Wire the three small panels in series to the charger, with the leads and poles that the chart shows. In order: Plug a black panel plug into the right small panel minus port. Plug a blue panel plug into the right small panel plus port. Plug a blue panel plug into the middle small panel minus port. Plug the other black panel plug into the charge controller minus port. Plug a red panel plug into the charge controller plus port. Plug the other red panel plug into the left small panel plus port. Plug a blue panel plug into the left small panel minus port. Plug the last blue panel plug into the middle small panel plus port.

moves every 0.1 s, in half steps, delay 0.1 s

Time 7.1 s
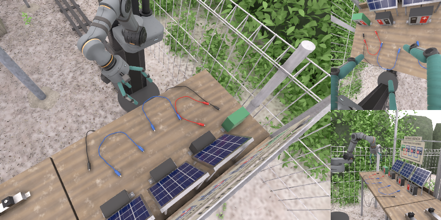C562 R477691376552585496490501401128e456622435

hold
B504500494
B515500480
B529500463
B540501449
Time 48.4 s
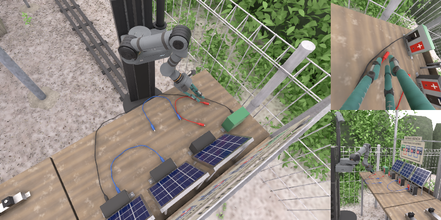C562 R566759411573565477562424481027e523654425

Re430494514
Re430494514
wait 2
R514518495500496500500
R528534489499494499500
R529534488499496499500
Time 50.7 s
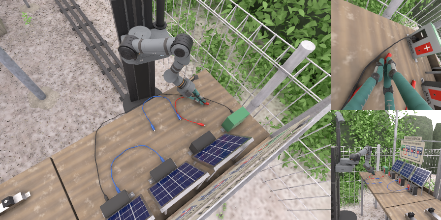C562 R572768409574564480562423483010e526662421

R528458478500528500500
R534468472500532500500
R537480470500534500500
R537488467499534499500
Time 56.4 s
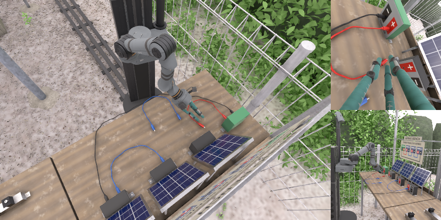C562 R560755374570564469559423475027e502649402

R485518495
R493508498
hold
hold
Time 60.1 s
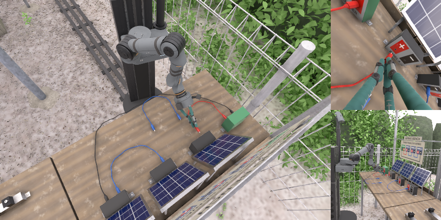C562 R554759363544565438538424447008e515652412

hold
hold
hold
R506500486499492499500
R511500474499486499500
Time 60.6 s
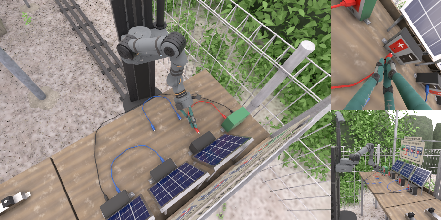C562 R553759362543565438538424447008e516652412

R510500475
R509500484500496500500
R512500489
R509500489
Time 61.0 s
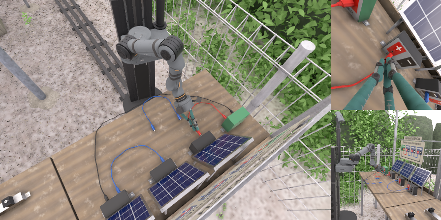C562 R556759358548564440541423450008e513653407

R509500486499500499500
R512498484
R515498481497500497500
R520498477496500496500
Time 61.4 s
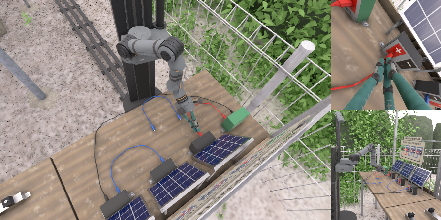C562 R557759356548565441541424450008e513653406

R521496473495500494500
R524494470
R521498476
R520498477
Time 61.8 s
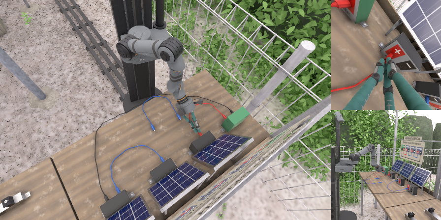C562 R558759355548564441541423450008e513654405

R511498485497502497500
R505498493499500499500
R500498497500500500500
R499498501
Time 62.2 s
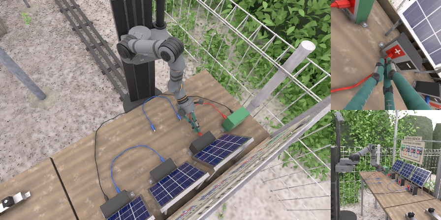C562 R558759355548565441541424450008e513653405

R497498503
hold
hold
hold
R497500503
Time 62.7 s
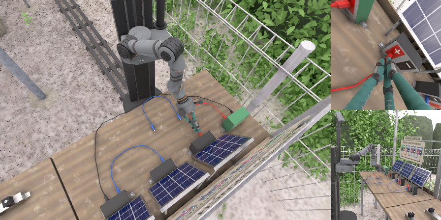C562 R558759355548564441541423450008e513653406

hold
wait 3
R497500503501500501519
hold
hold
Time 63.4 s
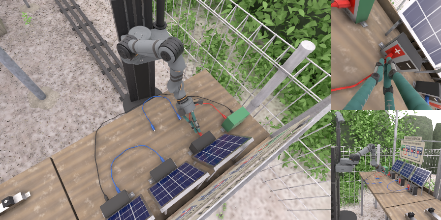C562 R557759355548565441541424450012e513653406

hold
hold
hold
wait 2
R488474516500502500500
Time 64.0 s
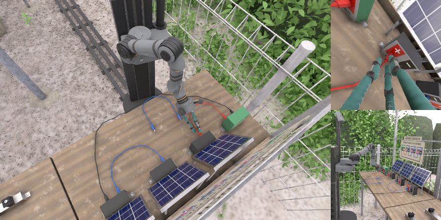C562 R557759355548565441541424450027e513653406

R472452535500506500500
R456456555499508499500
R443476569499510499500
R438494574500512500500
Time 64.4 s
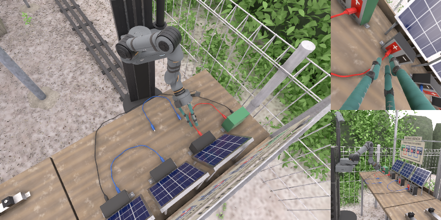C562 R550751365546564439539423449027e510645412

R433504575500514500500
R433508575500514500500
R436512573500512500500
R444524563500512500500
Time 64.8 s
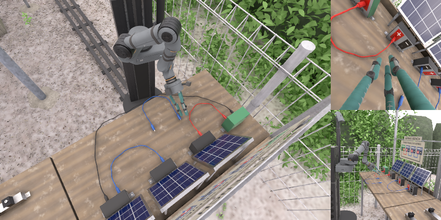C562 R536751381540564435533423445027e511645426

R454536551500512500500e462532566
R470538535500508500500e455532548
R477532528503506500500e490532531
R491520514
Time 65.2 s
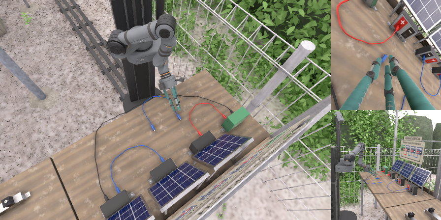C562 R527758391536563431529423444027e507652440

hold
R499502501500500500500
hold
R500500500
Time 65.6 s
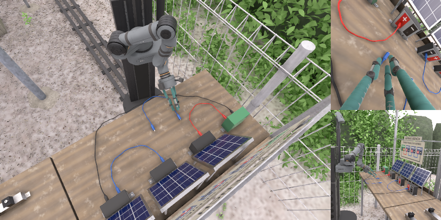C562 R527760392535564432528423443027e508654442

hold
hold
hold
R505516488
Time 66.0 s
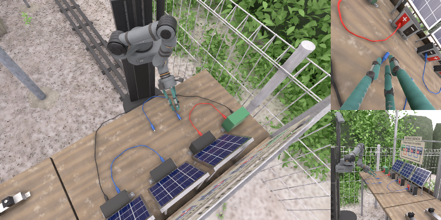C562 R527760392535564432528423443027e508654442

R510534472500500503500
R512534471
R508524479
R505516490
